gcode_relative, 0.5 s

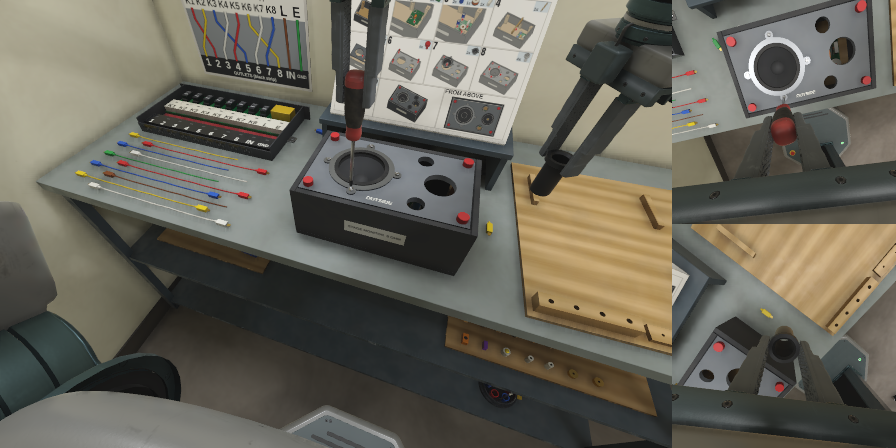R 594 -170 1036, 0 0 -100, -86 -51 0, 41. L 521 141 1117, 0 0 -100, -7 -100 1, 28. Base. Camera 128 27 1322, 60 22 -77, 34 -94 0

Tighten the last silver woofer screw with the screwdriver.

T1 G91 G1 X-0.1 Y-0.3 Z0.0 A0.0 B0.0 C0.0 S30.8
T2 G91 G1 X0.3 Y-0.7 Z0.2 A0.2 B0.1 C52.6 S18.5
